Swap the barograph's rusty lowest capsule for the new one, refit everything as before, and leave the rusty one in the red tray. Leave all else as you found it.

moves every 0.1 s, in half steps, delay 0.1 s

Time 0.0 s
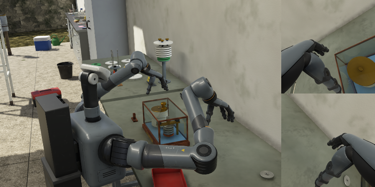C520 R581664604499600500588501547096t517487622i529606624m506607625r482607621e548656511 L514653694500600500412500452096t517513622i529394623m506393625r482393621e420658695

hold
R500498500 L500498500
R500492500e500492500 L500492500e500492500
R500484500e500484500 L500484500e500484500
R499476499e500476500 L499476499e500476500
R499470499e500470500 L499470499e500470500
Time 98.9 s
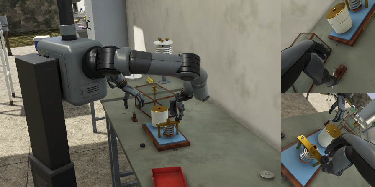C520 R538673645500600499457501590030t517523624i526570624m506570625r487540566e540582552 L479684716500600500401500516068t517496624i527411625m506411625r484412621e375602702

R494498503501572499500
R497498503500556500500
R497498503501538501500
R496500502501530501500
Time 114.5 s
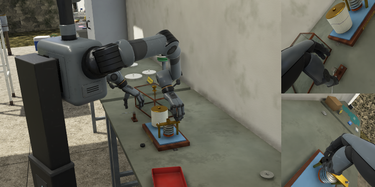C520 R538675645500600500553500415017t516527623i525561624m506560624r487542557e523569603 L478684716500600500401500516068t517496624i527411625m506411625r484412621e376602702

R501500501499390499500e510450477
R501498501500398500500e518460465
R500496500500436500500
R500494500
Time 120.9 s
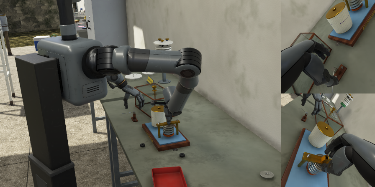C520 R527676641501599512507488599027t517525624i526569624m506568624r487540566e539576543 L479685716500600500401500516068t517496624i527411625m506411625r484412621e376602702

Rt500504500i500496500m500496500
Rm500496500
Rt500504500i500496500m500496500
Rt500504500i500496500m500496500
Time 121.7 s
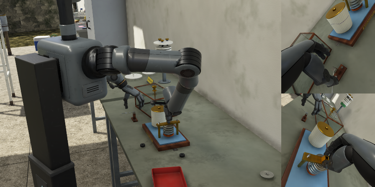C520 R527676641501599512507488599010t517533624i525561625m506559624r487540566e539576543 L479685716500600500401500516068t517496624i527411625m506411625r484412621e376602702

Rm500496500
Rm500495501
Rt500501500m500498500
Rt501511497i500495499m500497498r500500499
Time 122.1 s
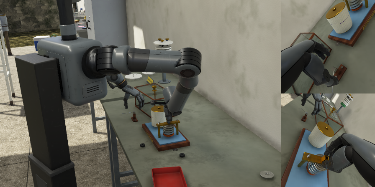C520 R527676641501599512507488599009t517532624i525562625m506553625r487540566e539576543 L479685716500600500401500516068t517496624i527411625m506411625r484412621e376602702

Rt500503500i500498500m500498500r500500501
Rt500502500i500499500m500499500
Rt501510497i500494498m500496498r500500499
Rt503520492i499490496m500492495r500500497
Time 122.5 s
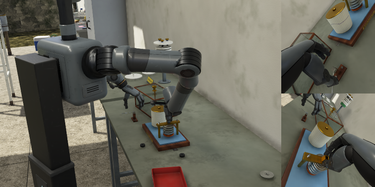C520 R527676641501599512507488599005t517534624i525561625m506551624r487540567e539576543 L479685716500600500401500516068t517496624i527411625m506411625r484412621e376602702

Rt503525489i499487495m500490494
R499490501t503520492i499488496m500495497r500500497
R500472503t503516494i499488496m500498499r500500497
R504460498t503515495i499488496m500497499r500500497
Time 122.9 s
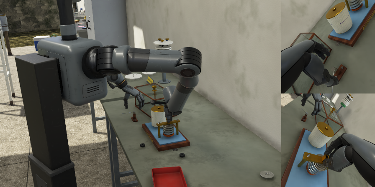C520 R527675641501599512507488599000t516538622i525562625m506546621r487540563e539576543 L479685716500600500401500516068t517496624i527411625m506411625r484412621e376602702

R514456494t503518493i499487495m500496498r500500497
R536472479501502499500t503520492i499486495m500495497r500500497
R559500459t504520492i499484495m500496498
R577526445t504520492i499483494m500496498r500501498
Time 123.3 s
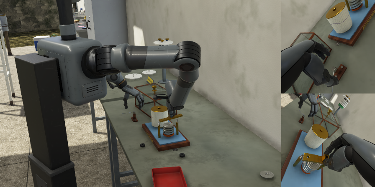C520 R532668638502599512507488599000t516539622i525562625m506544620r487540559e538569539 L478685717500600500401500516068t517496624i527411625m506411625r484412621e375602702

R582542440m500496498
R579554440
R577560443t504520492i498481493m500496498r500501499
R573560447
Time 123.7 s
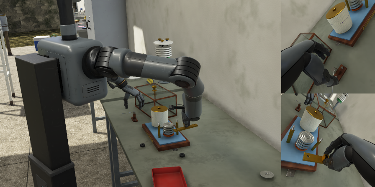C520 R549679625501599512507488599000t517540622i525563625m506543620r487541558e534580527 L479684716500600500401500516068t517496624i527411625m506411625r484412621e376602702

R573566447
R566568454
R551568465
R533558476
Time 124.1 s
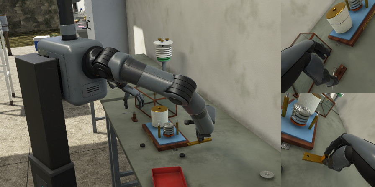C520 R564693614501599512508488599000t517539623i525562625m506543620r487542557e530595523 L479684716500600500401500516068t517496624i527411625m506411625r484412621e376602702

R512542490
R500520500
R499506501
hold
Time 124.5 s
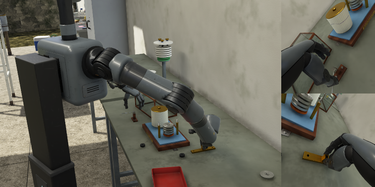C520 R567701612501599513508487599000t516540623i525562625m506542620r487542557e528603525 L479685716500600500401500516068t517496624i527411625m506411625r484412621e376602702

hold
hold
Rt502511496i499490497m500498499 L503476494500502500500
Rt499500500i500499500m500500501 L509450484500506500500
Rt500499500i500501500m500501500 L524436462500518500500
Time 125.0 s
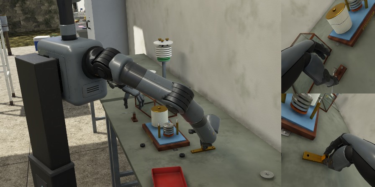C520 R567701612501599513508487599000t516539623i525563625m506542620r487542557e528603525 L479683716500600500401500517068t517496624i527411625m506411625r484412621e375601702

Rt500499500i500502500m500502500 L539436436500530500500
Rt500498500i500502500m500503500 L551444420500536500500
R500496500t499497499i500502499m500504500 L557458414500538500500
R499478501t499491500i501507499m500516503r500499504 L557470411500542500500e564506507
